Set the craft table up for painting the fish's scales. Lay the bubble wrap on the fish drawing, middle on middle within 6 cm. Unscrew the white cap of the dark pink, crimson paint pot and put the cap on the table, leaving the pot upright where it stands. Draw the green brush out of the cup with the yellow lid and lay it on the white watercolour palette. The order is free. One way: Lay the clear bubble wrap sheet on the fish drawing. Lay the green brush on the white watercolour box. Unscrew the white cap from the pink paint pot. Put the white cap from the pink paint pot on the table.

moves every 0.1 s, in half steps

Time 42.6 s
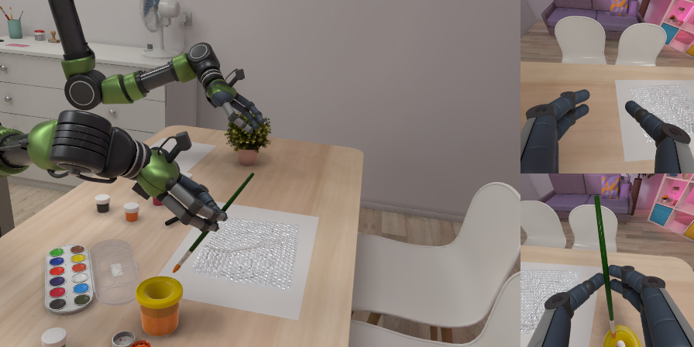C523 R487592420581558489491494401003t500489645i512509646m488509647e370576456 L502591550574562475468500405050t500534646i512467647m488467647e383582583

R438500526519532520500
R434508526522532521500
R432516527522532523500
R429524528522534523500
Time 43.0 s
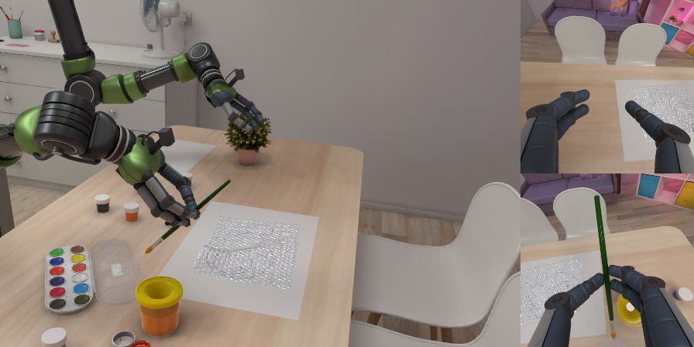C523 R475593424569570483472505404003t500489645i512509646m488509647e362580462 L502591550574562475468500405050t500534646i512467647m488467647e383582583

R426532526520534524500
R424538527520534524500
R424542525520532524500
R422546525522532523500
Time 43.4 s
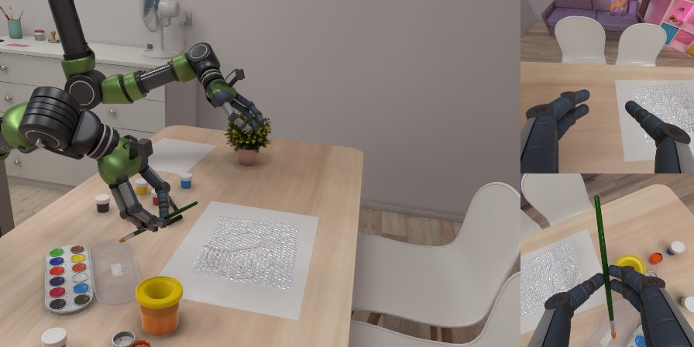C523 R461600429554582480451511413003t500489645i512509646m488509647e353582468 L502591550574562475468500405050t500534646i512467647m488467647e383582583

R422548525522534523500
R420550526520534524500
R419552524520534524500
R417552524520532524500
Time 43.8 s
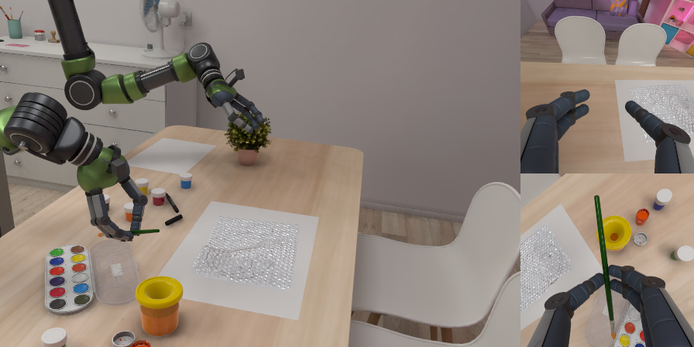C523 R447609433537591482433513427003t500489645i512509646m488509647e343583474 L502591550574562475468500405050t500534646i512467647m488467647e384582583

R419552522521532526500
R419552522519532526500
R419552524519534526500
R417552524519534526500
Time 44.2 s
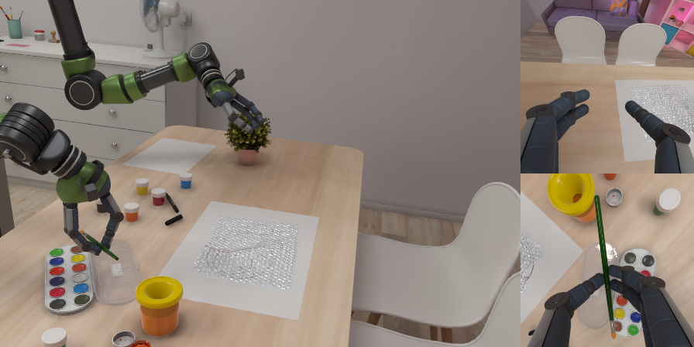C523 R432619437519597488418509444003t500489645i512509646m488509647e335583479 L502591550574562475468500405050t500534646i512467647m488467647e384582583

R419550522518532524500
R425552521518530522500
R442554516513522518500
R461558510509514512500
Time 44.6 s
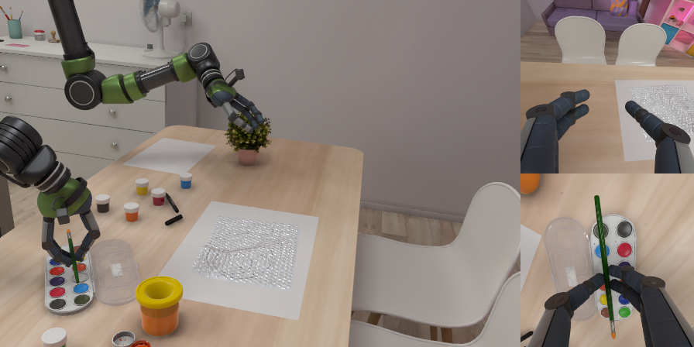C523 R418629441503600496408502461003t500489645i512509646m488509647e329582483 L502591550574562475468500405050t500534646i512467647m488467647e384582583

R483552504
R492542502
R498524500
R498510500
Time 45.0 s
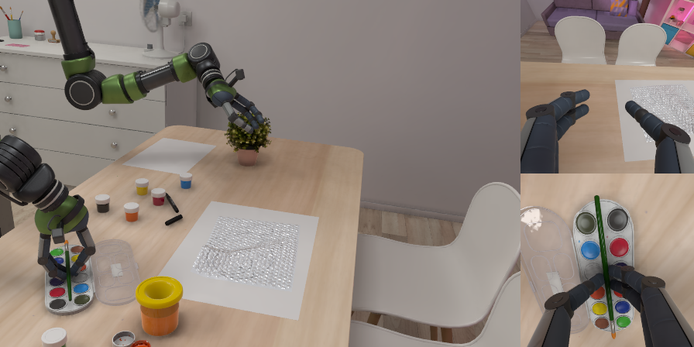C523 R416637442501600498407500463003t500489645i512509646m488509647e328582484 L502591550574562475468500405050t500534646i512467647m488467647e384582583

hold
R498498500500502500500
hold
hold
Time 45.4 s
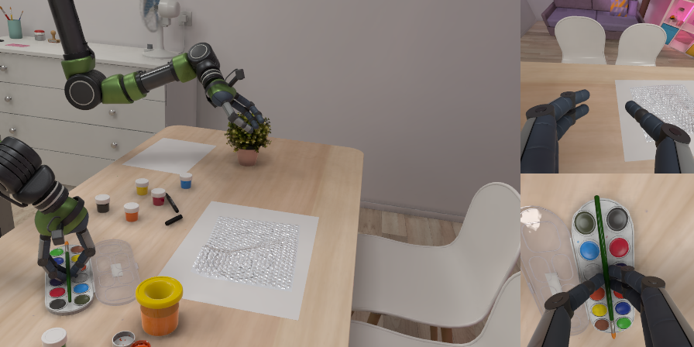C523 R416637442500600498407500464003t500489645i512509646m488509647e328582484 L502591550574562475468500405050t500534646i512467647m488467647e384582583

Rt500506498i500496499m500494498
Rt500502499i500499499m500498499
Rt500499500i500501500m500501500
Rt500498500i500502500m500502500
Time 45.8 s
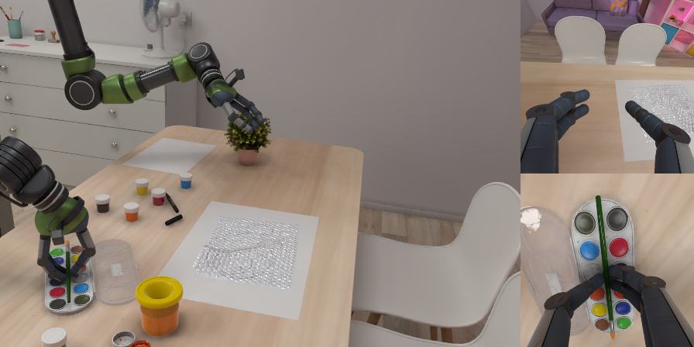C523 R416637442500600498407500464004t500488645i512510646m488510647e328582484 L502591550574562475468500405050t500534646i512467647m488467647e384582583

Rt500497500i500503500m500503500
Rt500496500i500504500m500504500
hold
Rt500498500i500503500m500504500
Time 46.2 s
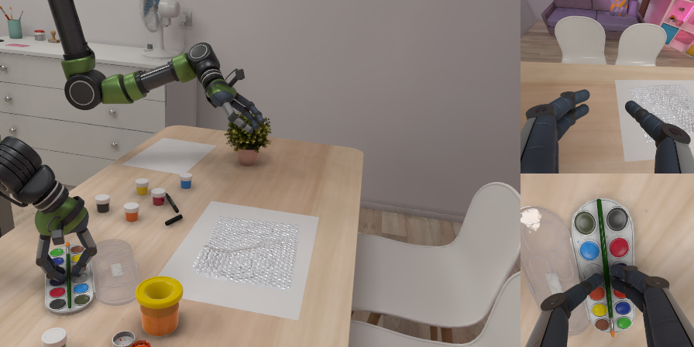C523 R416637442500600498407500464012t500484645i512513646m488514647e328582484 L502591550574562475468500405050t500534646i512467647m488467647e384582583

Ri500502500
Ri500502500
Rt500499500
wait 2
R498496500 L498496500
R498486500e502488500 L498486500e500486500
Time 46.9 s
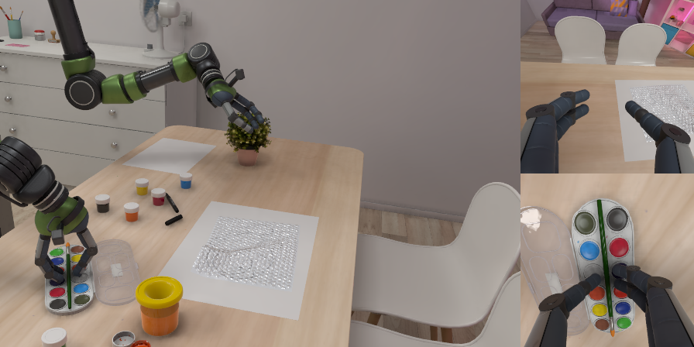C523 R416637442500600498407500464016t500483645i512516647m488516647e328582484 L502591550574562475468500405050t500534646i512467647m488467647e384582583

R498472500e502472500 L498470500e500472500
R498454500e502458500 L498454500e502456500
R498442500e502452500 L498442500e504450499
R498440500e502450500 L498438500e504448499
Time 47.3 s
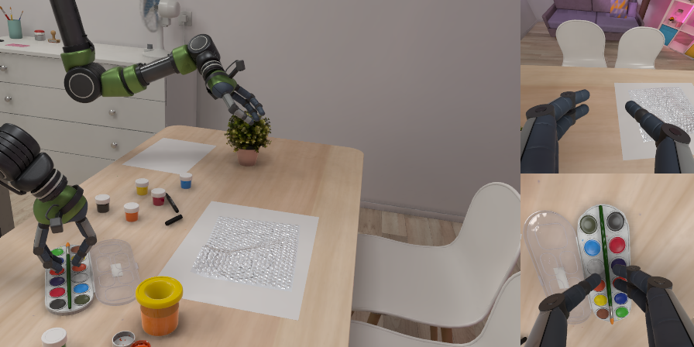C523 R416630442500600498407500464016t500483645i512516647m488516647e328576484 L502584550574562475468500405050t500534646i512467647m488467647e384576583

R500442500e501450498 L498440500e504448499
R500446500e501450498 L498446500e502450500
R500448500e502450500 L498450500e500450500
R498452500e500450500 L498452500e500450500
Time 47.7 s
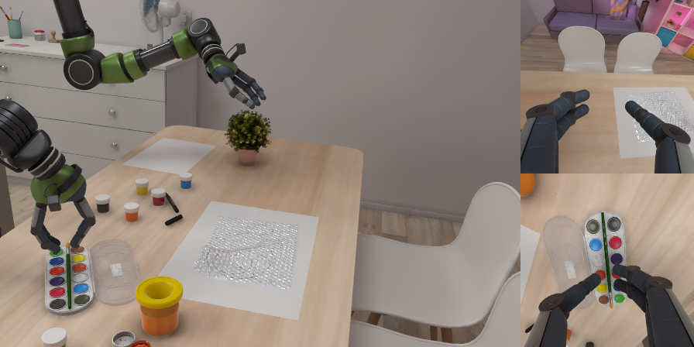C523 R416620442500600498407500464016t500483645i512516647m488516647e328567484 L502574550574562475468500405050t500534646i512467647m488467647e384566583

R498450500e500450500 L498450500e500450500
R498450500e500450500 L498450500e500450500
R498448500e500450500 L498448500e500450500
R498452500e500450500 L498450500e500450500
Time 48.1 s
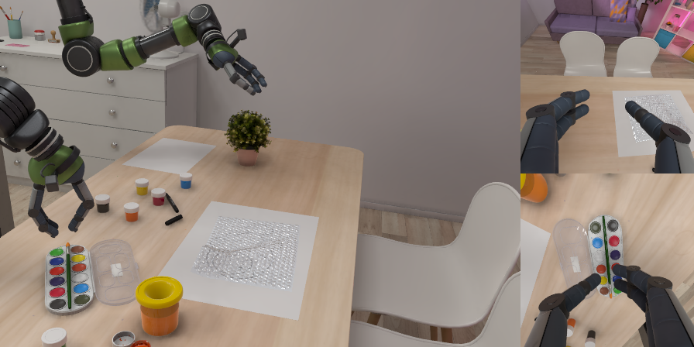C523 R416611442500600498407500464016t500483645i512516647m488516647e328558484 L502565550574562475468500405050t500534646i512467647m488467647e384557583

R498456500e500450500 L498456500e498450500
R498468500e500454500 L498466500e496454501
R498482500
hold
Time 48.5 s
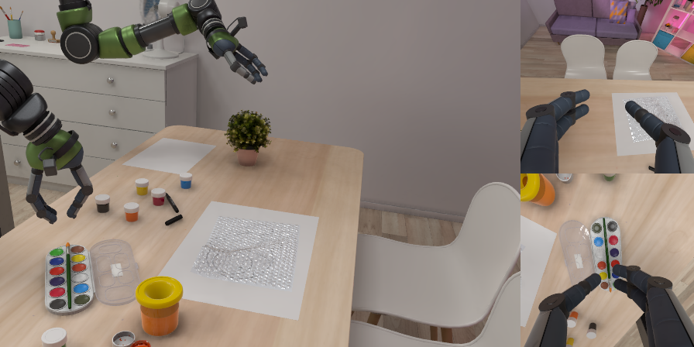C523 R416605442500600498407500464016t500483645i512516647m488516647e328550484 L502559550574562475468500405050t500534646i512467647m488467647e384549583

hold
hold
hold
hold
R501500514500492500500t500496500i500505500m500504500 L485502506496500501500
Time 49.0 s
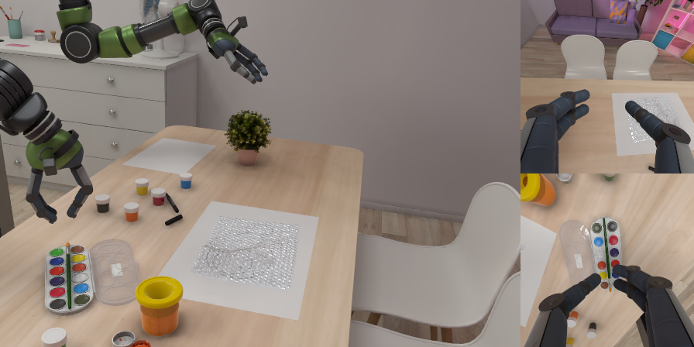C523 R416605442500600498407500464016t500483645i512516647m488516647e328550484 L502559550574562475468500405050t500534646i512467647m488467647e384549583

R506504532500484500500t500487500i500513500m500513500 L470510512490502502500
R513510554502472500500t500485500i500515500m500515500 L451520518485502506500
R519514569502466500500 L438528526480504509500
R522516579502460500500 L431536538478506512500
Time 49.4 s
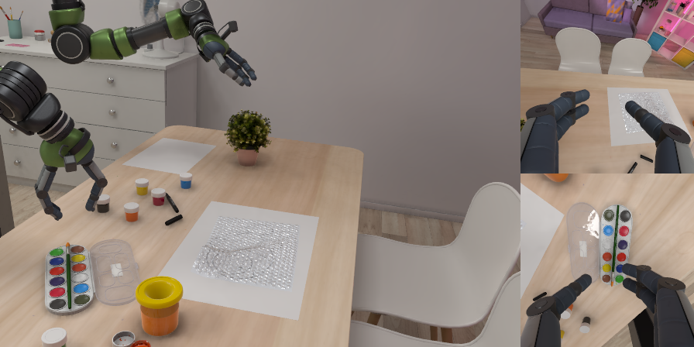C523 R419607452500600499414500449044t500468645i512530647m488530647e327550483 L493563554571562468467489406050t500534646i512467647m488467647e377550584

R523516585502458500500 L431542548480512511500
R523516587504458499500 L439550554484516512500
R523518587504458499500 L445558553490522511500
R523518585504456499500 L447566544496524507500
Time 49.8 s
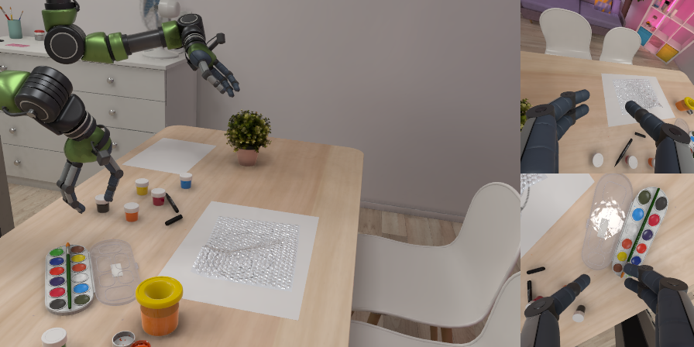C523 R423610467501600500431501428047t500467645i512531647m488532647e328550480 L482572563563563455458478412050t500534646i512467647m488467647e371551584

R525518584504456499500 L446572532501526504500
R525516584504458499500 L442574516504526501500
R523518585504458499500 L439574503506526499500
R523516585504458499500 L436572491507524496500
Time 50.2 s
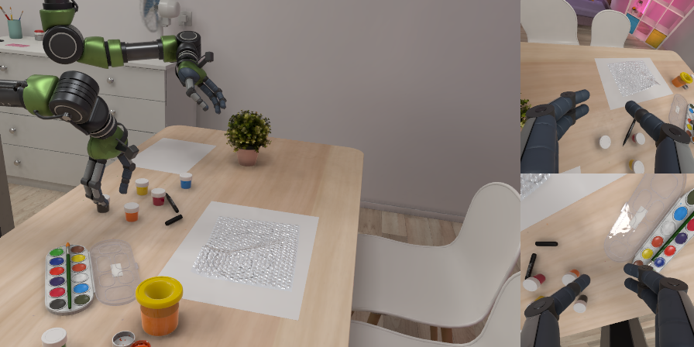C523 R428614483500600502452502412047t500467645i512531647m488532647e333551477 L472586565555564446445480419050t500534646i512467647m488467647e369551584

R523518585504456499500 L434572483507522494500
R523516587504456499500 L433568479506520492500
R523516585504458499500 L432568476506518492500
R523516585504458499500 L433564471506516492500
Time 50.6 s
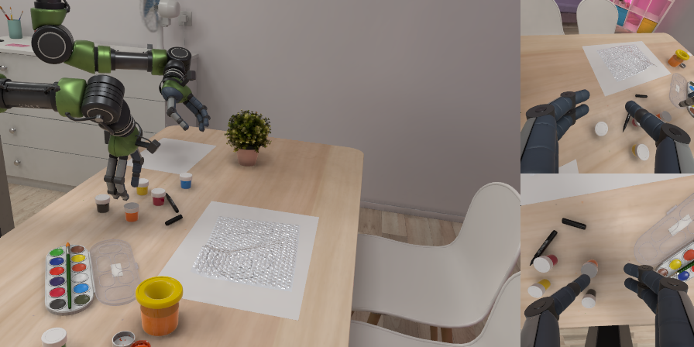C523 R433617498500600503478503403047t500467645i512531647m488532647e342551476 L460599561551564443434486426050t500534646i512467647m488467647e363551582

R523518585504458499500 L433564469506516492500
R523518587504456499500 L430562466506514492500
R523516585504458499500 L432560465504514491500
R525516584504458501500 L431560463504514491500
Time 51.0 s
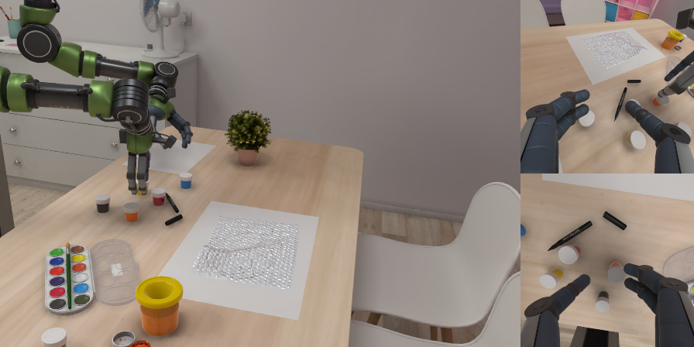C523 R437620514499600505504505400047t500467645i512531647m488532647e353550478 L448610555549563440427492432050t500534646i512467647m488467647e355550580

R523516585504458501500 L432560465504514491500
R523516583504458499500 L436556466506512492500
R521514577504462499500 L443548471504510493500
R517510562502468500500 L455536476503508495500
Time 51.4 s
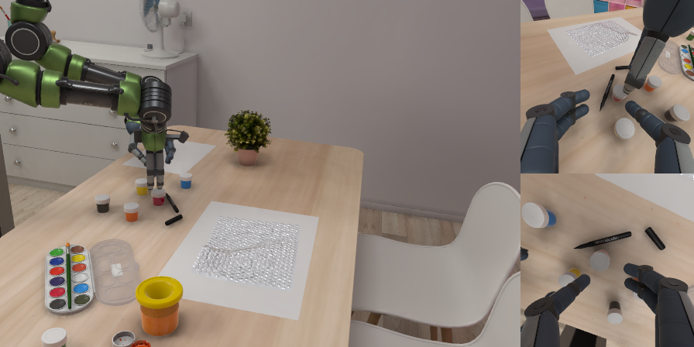C523 R441623528497600506529507405047t500467645i512531647m488532647e366547483 L438620549548562438422498437050t500534646i512467647m488467647e348549580

R513508544502476500500 L467526483501506496500
R506504523 L481514490501504498500
L489506497
R499498502
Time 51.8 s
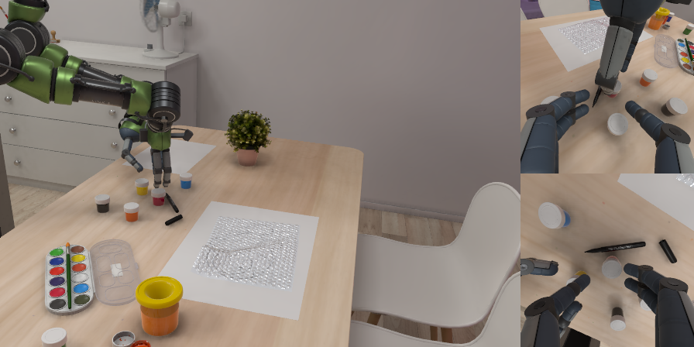C523 R443624533497600507537507407047t500467645i512531647m488532647e372545487 L435622548548562438421499439050t500534646i512467647m488467647e346549580

hold
hold
R495514495500504500500 L501502496500508500500
R492528492502508500500 L506506490500516500500
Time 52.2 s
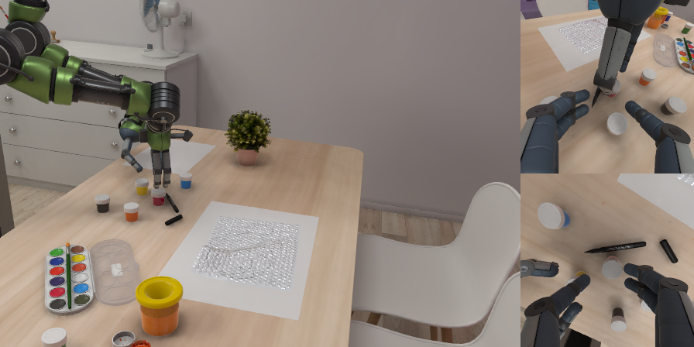C523 R442626532497600507535507407047t500467645i512531647m488532647e372545487 L435623547546562436419499441050t500534646i512467647m488467647e347549580

R492540492502508500500 L509510485500526500500
R495540495 L512510483500532500500
R498540499500502500500 L514514482502536500500
R498538499 L516514480502538500500
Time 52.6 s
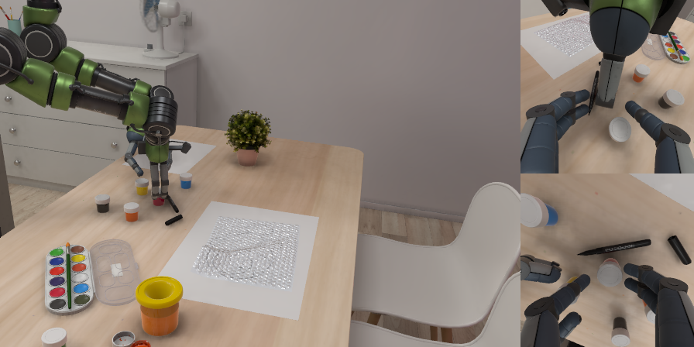C523 R442633532497600508533508406047t500467645i512531647m488532647e373544487 L437625544533562429409500458050t500534646i512467647m488467647e357551582

R498534499 L515518478500538502500
R496528499 L517518477500538502500
R498516499 L517518475500538500500
L515518476500538500500
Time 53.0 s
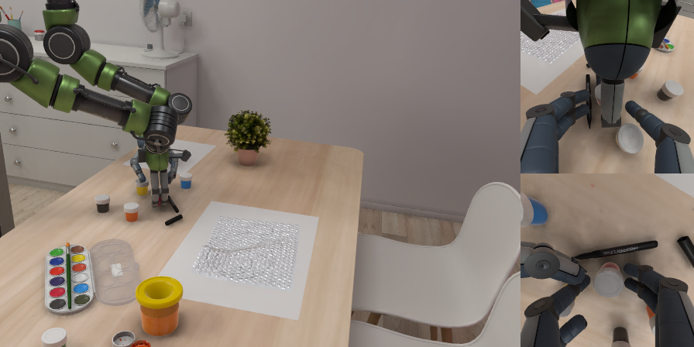C523 R442638532497600507533508406047t500467645i512531647m488532647e376543488 L440629540515562423402499480050t500534646i512467647m488467647e372551583

L512518474500540500500
R498500500 L512516474502538500500
L512516474502538500500
L508516475500536500500
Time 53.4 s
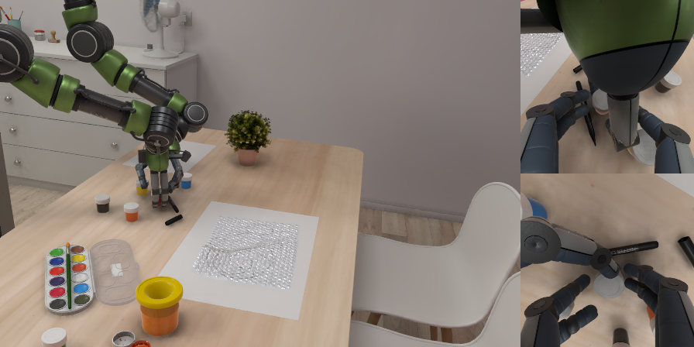C523 R442638532497600508533508406047t500467645i512531647m488532647e376543488 L442632535496562422400499504050t500534646i512467647m488467647e388548582

R498498499 L507512478500530500500
L504508483500522500500
L501504489502514500500
hold
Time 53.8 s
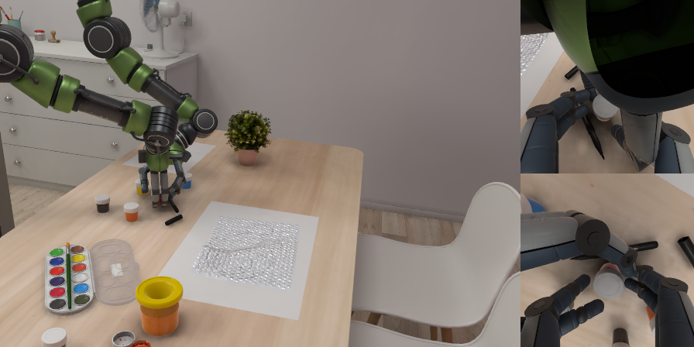C523 R442638532497600508533508406047t500467645i512531647m488532647e376543488 L442634533486562423402499517050t500534646i512467647m488467647e400544580

hold
hold
Rt500504500i500496500m500495500 Li500505500m500505500
Rt500512500i500488500m500487500 Li500513500m500513500
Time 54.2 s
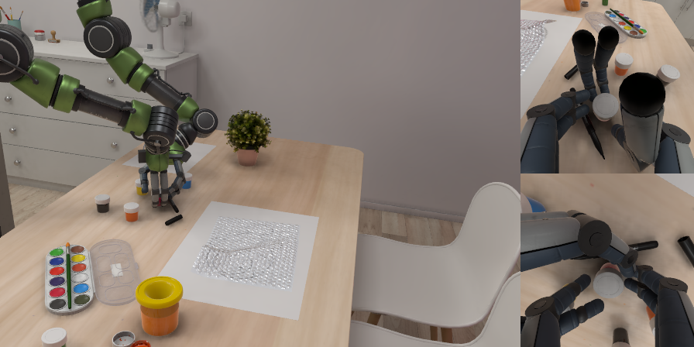C523 R442638532497600508532508406043t500469645i512530647m488530647e376543488 L442634533486563423402499517048t500534646i512469647m488469647e401544579

Ri500488500
Rt500512500i500488500m500487500 Li500512500m500512500
Rt500509500i500492500m500495499 Lt500489498i500505498m500505498
Rt500507497i500495498m500493497 Lt500477494i500511495m500512495
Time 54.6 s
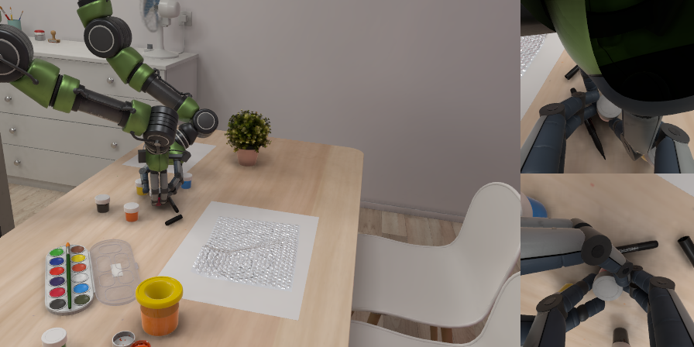C523 R442638532497600508533508406023t500479646i512519647m488520647e376543488 L443634532486563423402499518033t500530645i512481646m488479647e401544579

Rt500517492i500489495m500486494 Lt500467488i500518491m500520491
Rt500521489i500485493m500482492 Lm500521491
Rt500519491 Lt500477491i500515494m500523490
Rt500521490i500483493m500481493 Lt500476490i500518493m500526489
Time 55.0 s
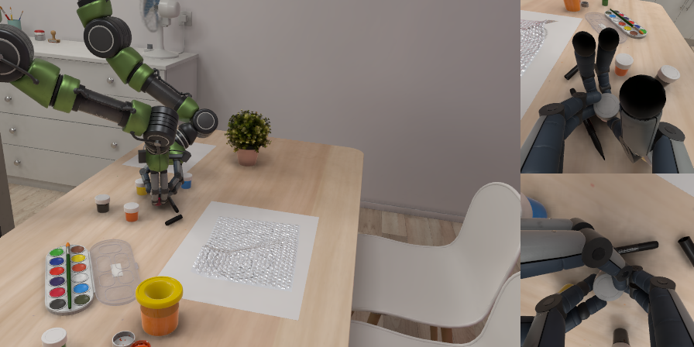C523 R442638532497600507533508406020t500481644i512518646m488519646e376543488 L442634532486563423402499518026t500523643i512483645m488477646e401544579

Rt500524488i500480491m500478491 Li500518492
Rt500519492i500485494m500483494
Rt500521491i500483493m500481493
Rt500524489i500481492m500479492
R498498499t500526486i500478490m500476490 L498502500
R498504499 L500510502
R498510499t500526487 L503518503500498500500
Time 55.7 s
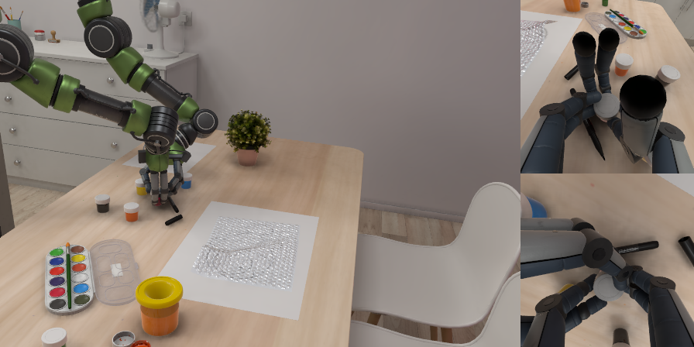C523 R442638532497600508533508406019t500482643i512518646m488519646e377543488 L442634532486562423402499518025t500523643i512484645m488478646e402544579

R498512499 L503520503502492500500
L501518504502482501500t500474489m500522491
L499518502504472501500
L497518503504464501500
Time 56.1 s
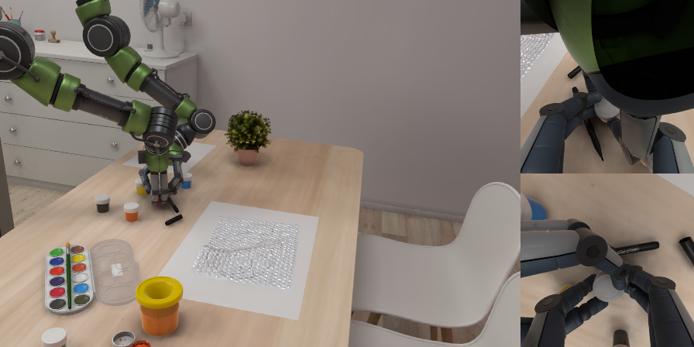C523 R442639532498600508533508406019t500482643i512518645m488519646e378542488 L443634532492561421400500510026t500524643i512484644m488479646e400545580

L497516503504458501500
L497516503503454503500
L497516503503452503500
L497516503503450503500
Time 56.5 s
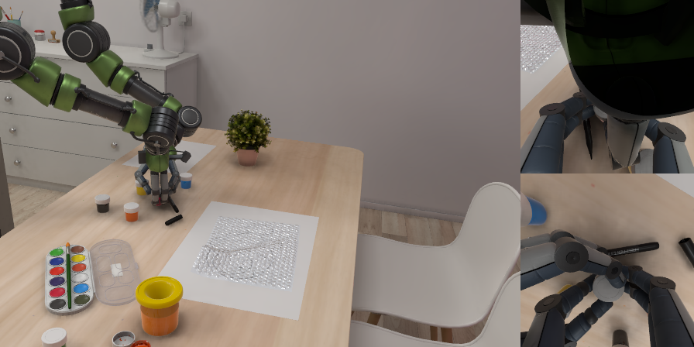C523 R442639532498600508533508406019t500481643i512517645m488519646e378542488 L442634532511561422401500486025t500523642i512484645m488477646e385549582

L496516501502450501500
L494518499502450501500
L496516499503450503500
L496516499503450503500
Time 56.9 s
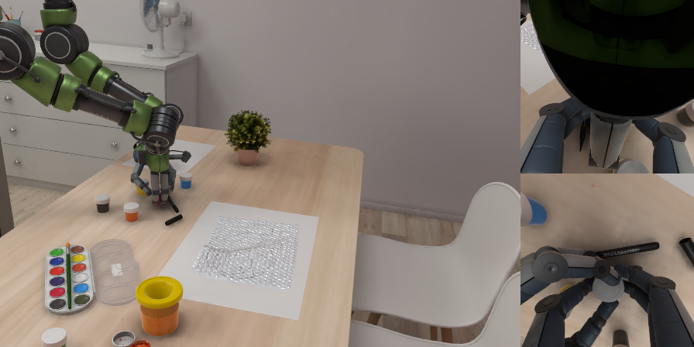C523 R442639532498600507533508406019t500481643i512518645m488518646e378542488 L442634532533561428409500458025t500523642i512484645m488478646e369551583

L496516499503454503500
L496516499501456504500
L495516497501464504500
L498516499501470504500
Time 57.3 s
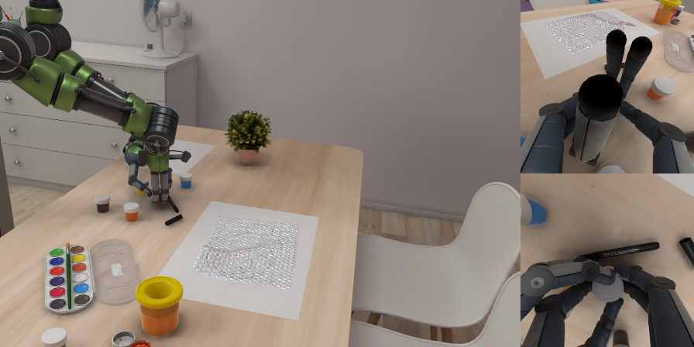C523 R442639532498600507533508406019t500481643i512517645m488518645e378542488 L442634532550561439423500437025t500523642i512484645m488477646e357551584

L498518499501482504500
hold
hold
hold
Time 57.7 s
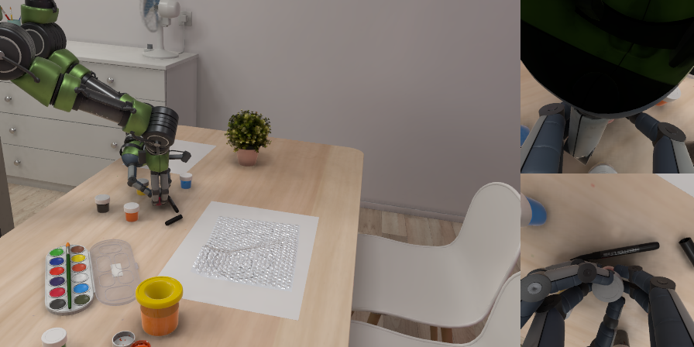C523 R442639532498600507533508406019t500481643i512517645m488518645e378542488 L442634532555561443428500431025t500523642i512484645m488477646e354550585

R498502499t500514495i500489496m500488496 L496506499t500487496i500509497m500512497
R498496499t500500501i500499500m500499500 L493498498t500501500i500501500m500501500
R498494499t500499500i500501500m500501500 L493496498t500502500i500499500m500499500
Rt500498499i500503500m500503500 Lt500503500i500497500m500498500
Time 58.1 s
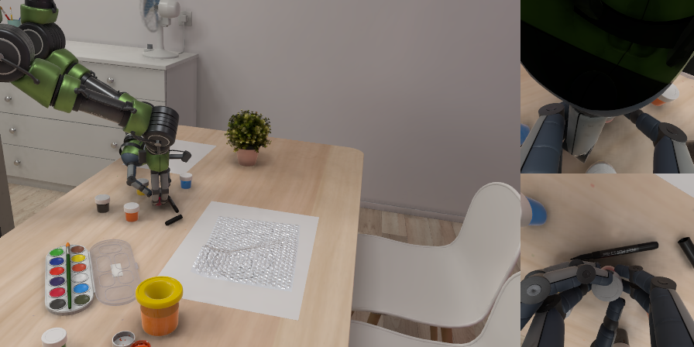C523 R442638532497600507533508406023t500478645i512519646m488520646e377543488 L441634532554562444428500431029t500525643i512483645m488475647e353550585

Rt500497499i500504500m500503500 Lt500503500i500496500m500498499
Rt500492500i500510500m500509500 Lt500507501i500487501m500493500
Rt500489501i500511501m500511501 Lt500507502i500484501m500493500
R498500499t500492502m500509501 L497498503i500483501m500492500
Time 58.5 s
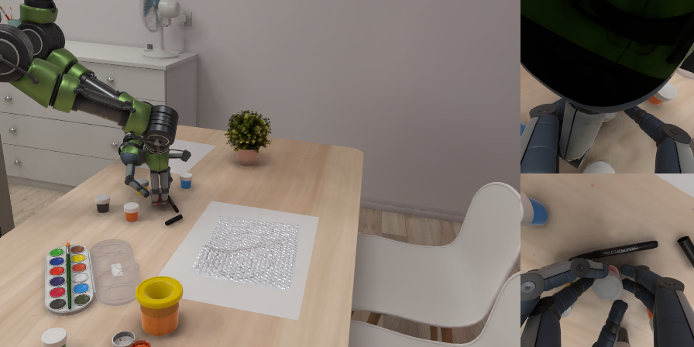C523 R442638532497600508533508406041t500470644i512528646m488528646e376543488 L441634532554563443428499431045t500531644i512471646m488468646e353550585

L490492517495500495500t500503502i500492501m500497500
R498500499500502500500 L480484534489500490500t500502501i500498500
R498494500498506499500 L469476549486498487500i500502500m500501500
R498488500495512497500 L462470557484498483500i500502500
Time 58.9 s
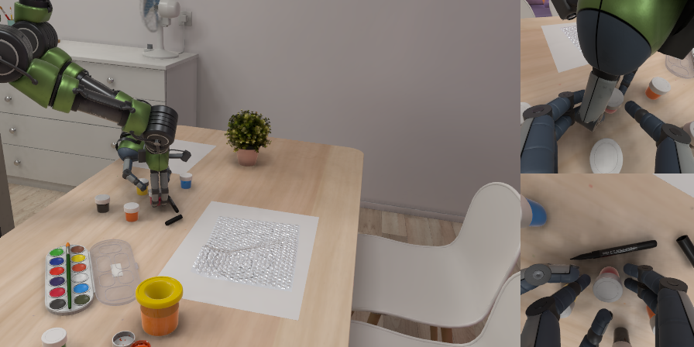C523 R442637532498600507531507405046t500468646i512531646m488531647e376543487 L437631538557556440428499430050t500534645i512466646m488466646e349549583

R498482500493518498500 L460470561484500483500
R498480499491522498500 L461472561481500482500
R498480499491520498500 L465482558481500480500
R500484498491522498500 L467494551478500477500
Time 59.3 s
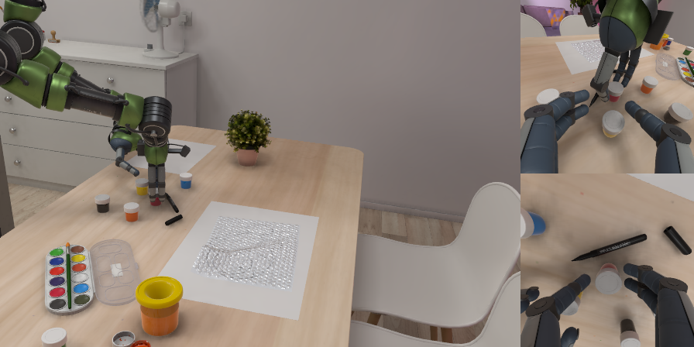C523 R442634532499600502519502402046t500468646i512531646m488531647e371545487 L431626549563541434428499431050t500534645i512467646m488467646e345548577

R500490498496544499500 L473500540478500479500
R500496500498566500500 L480502530484500483500
R498498500500556500500 L488500517
L493500506497500497500
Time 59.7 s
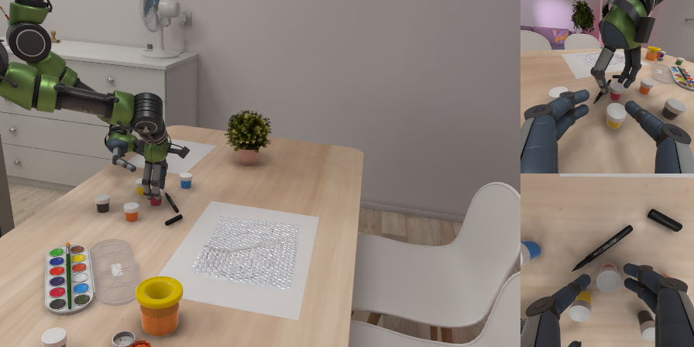C523 R442633531499600500487500401046t500468646i512531646m488531647e365547485 L428626554566529431428499431050t500534645i512467646m488467646e350549574

hold
R498500500500502498500
hold
hold
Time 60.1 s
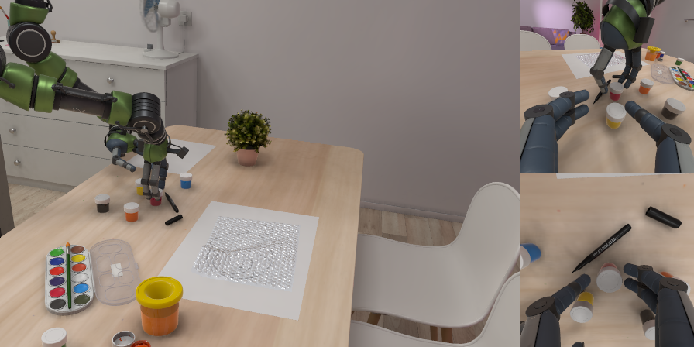C523 R442633532500600500485500401046t500468646i512531646m488531647e364548485 L428626554566529431428499431050t500534645i512467646m488467646e350549574

R498498499 L498498500
hold
Re495516497 Le488512493
Re493530498 L498498500e481524488
Re491540496 Le476530485
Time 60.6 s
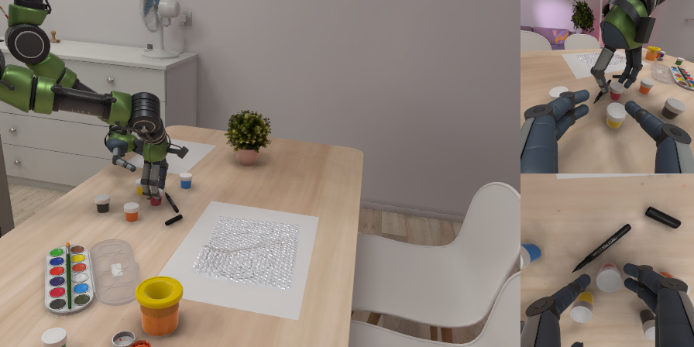C523 R442633531500600500485500401046t500468646i512531646m488531647e363550485 L428626554566529431428499431050t500534645i512467646m488467646e349551573

Re491536496 L498498499e478528487
R498500499e493528498 Le485522491
Re498518499
hold
